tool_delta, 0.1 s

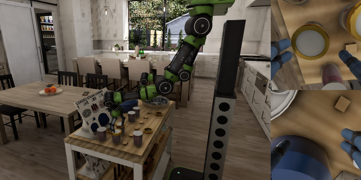R 75 578 1597, 1 100 -2, 17 -2 -99, 84, tips 0 -51 145, 12 50 147, -12 50 147. L -121 594 1061, -1 100 -1, 61 2 79, 79, tips 0 48 144, 12 -49 146, -12 -48 146. Base. Camera 1516, 0 29 96, 100 0 0

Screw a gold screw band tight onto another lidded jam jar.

R535534504500500483499t500500500i500500500m500500500 L477555479500500477505t500504501i500499500m500497500 B500500500
